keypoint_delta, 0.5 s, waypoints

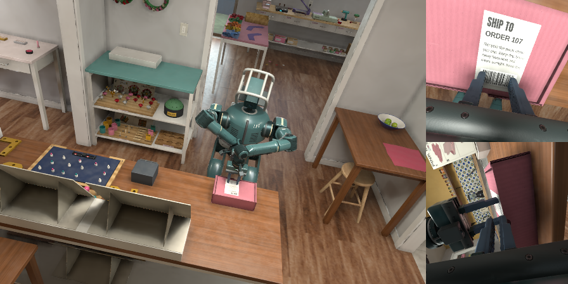R 294 1142 1286, -11 20 -97, 4 98 19, 10. L 292 1153 1212, -1 100 -2, -99 -1 12, 40. Base. Camera 1233, 9 59 80, 99 -16 0

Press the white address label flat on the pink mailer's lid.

R502425496500531500503567530 L534449489495500502504500501 B500500500
